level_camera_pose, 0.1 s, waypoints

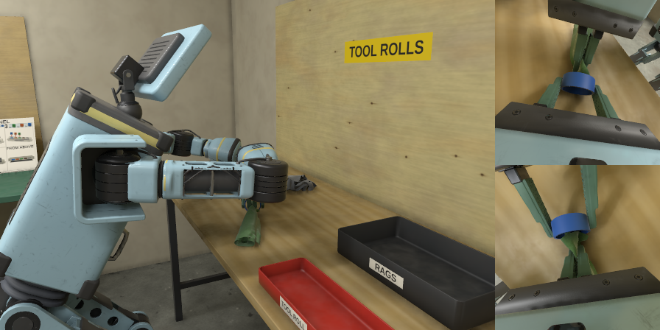R 5 471 1273, 2 95 31, 100 0 -7, 4. L 8 467 1325, -6 58 -81, -100 0 8, 57. Base. Camera 501, -1 24 97, 100 2 0
R501618568502595531600500493004 L502617581494558419400500508057 B500500500

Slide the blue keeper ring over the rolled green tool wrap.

R501618568502595531600501493004 L502616581493559419400500508051
